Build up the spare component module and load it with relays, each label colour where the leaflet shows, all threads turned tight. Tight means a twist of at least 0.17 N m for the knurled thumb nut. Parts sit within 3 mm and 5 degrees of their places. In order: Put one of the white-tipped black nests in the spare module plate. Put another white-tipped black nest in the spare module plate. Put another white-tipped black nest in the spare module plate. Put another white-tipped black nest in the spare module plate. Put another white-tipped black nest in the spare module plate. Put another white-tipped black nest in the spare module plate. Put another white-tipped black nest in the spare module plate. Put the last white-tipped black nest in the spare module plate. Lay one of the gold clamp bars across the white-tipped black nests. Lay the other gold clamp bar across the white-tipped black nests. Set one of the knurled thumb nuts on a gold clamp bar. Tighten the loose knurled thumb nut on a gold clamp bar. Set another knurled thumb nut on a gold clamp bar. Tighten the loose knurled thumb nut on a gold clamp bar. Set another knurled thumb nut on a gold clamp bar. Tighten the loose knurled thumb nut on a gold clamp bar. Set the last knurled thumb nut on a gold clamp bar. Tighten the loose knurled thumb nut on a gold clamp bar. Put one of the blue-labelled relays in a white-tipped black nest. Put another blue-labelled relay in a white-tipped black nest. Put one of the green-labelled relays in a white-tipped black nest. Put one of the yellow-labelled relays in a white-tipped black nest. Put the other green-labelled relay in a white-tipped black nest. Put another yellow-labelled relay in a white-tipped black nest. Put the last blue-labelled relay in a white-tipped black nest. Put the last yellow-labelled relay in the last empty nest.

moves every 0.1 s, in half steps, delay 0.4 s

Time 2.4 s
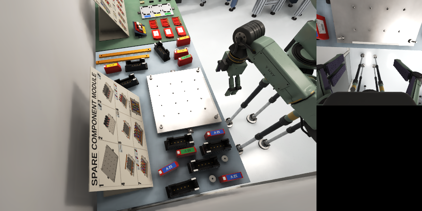C561 R566649360500600500478500598120e620616293

hold
B504498500
B513493498
B525485497
B537478495
B545474494
B550472494
B551471494
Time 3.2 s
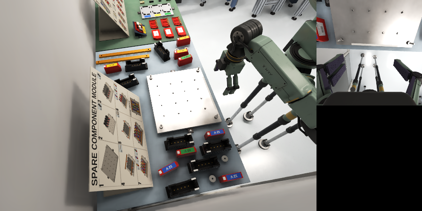C561 R563649361500600500479500598120e618616293

B548472494
B543475495
B532481496
B521488497
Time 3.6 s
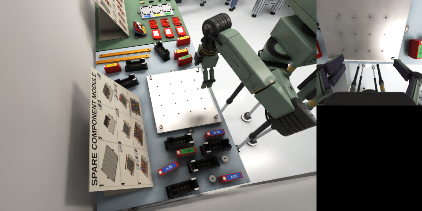C561 R540649371500600500480500598120e595616301

B509495499
hold
hold
hold
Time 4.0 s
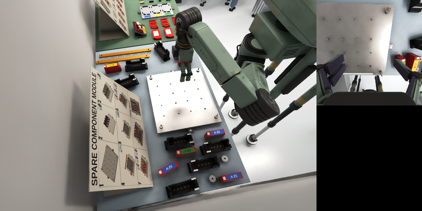C561 R520649379501600500482500598120e573616310

hold
hold
hold
hold
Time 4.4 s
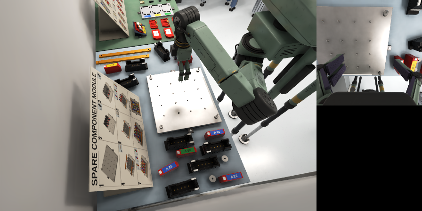C561 R520649380500600500482500598120e571616311

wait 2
R477480501500500500495
R449464504
R421474508
R397492509
R386502512
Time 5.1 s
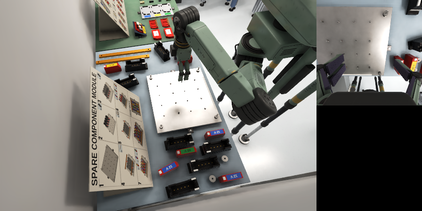C561 R519649380500600500482500598120e571616311

R384502512e430494548
R385502510e432494553
R385502508e434498555
R381506507
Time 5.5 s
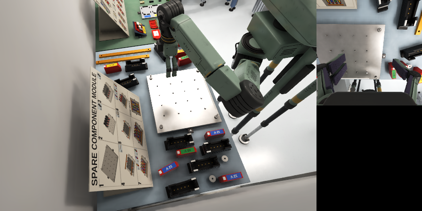C561 R503644381501600500482500598115e559613317

R384512503499500504500
R386520498498500506500
R388526492498500508500
R392534485499500510500
